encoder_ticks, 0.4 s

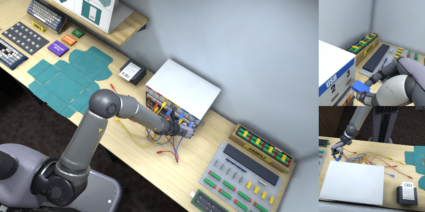R joints 125 3 -35 106 28 19 71, 499 -473 191, 64 -12 -76, -19 -98 0, 5, tips 15 27 104, 14 51 106, 6 38 53, -8 36 47. Torso joints 834. Base. Camera 81 -424 1130, 44 12 -89, 36 -93 5
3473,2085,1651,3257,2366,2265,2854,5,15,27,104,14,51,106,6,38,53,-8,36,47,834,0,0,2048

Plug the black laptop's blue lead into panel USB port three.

3466,2089,1654,3254,2366,2270,2855,0,15,37,101,15,40,102,6,38,53,-8,36,47,834,0,0,2048
